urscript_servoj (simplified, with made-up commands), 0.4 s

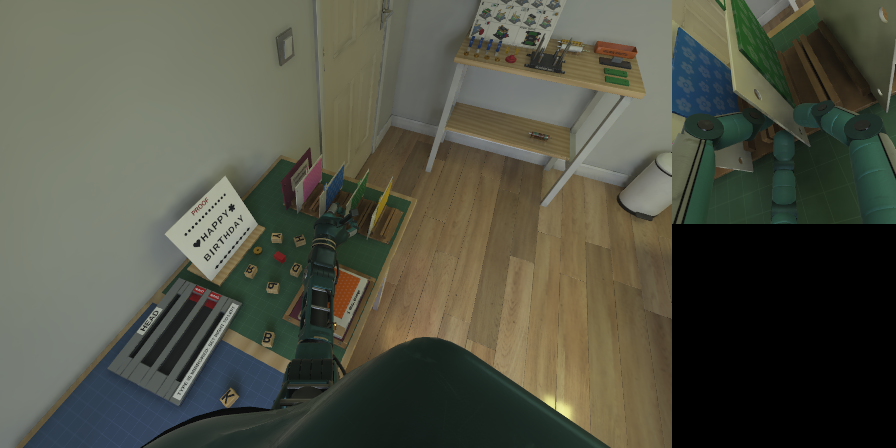R joints 51 19 60 22 20 137, 419 -526 62, 23 -84 -49, -52 32 -79, 17, tips 0 -16 153, 15 9 152, -14 8 153. Torso joints 730. Base. Head -52 52. Camera 77 -61 768, 39 -48 -79, -78 -62 0
servoj([0.8967, 0.3365, 1.0469, 0.3810, 0.3419, 2.3871])
rq_move(226)
set_thumb([0.000, -0.016, 0.153])
set_index([0.015, 0.009, 0.152])
set_middle([-0.014, 0.008, 0.153])
set_torso([0.730])
set_base([0.000, 0.000, 0.0000])
set_head([-0.8995, 0.9023])

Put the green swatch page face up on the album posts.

servoj([0.9026, 0.3551, 1.0074, 0.3467, 0.3584, 2.4235])
rq_move(254)
set_thumb([0.000, -0.008, 0.152])
set_index([0.008, 0.005, 0.153])
set_middle([-0.006, 0.003, 0.153])
set_base([0.000, 0.000, 0.0001])
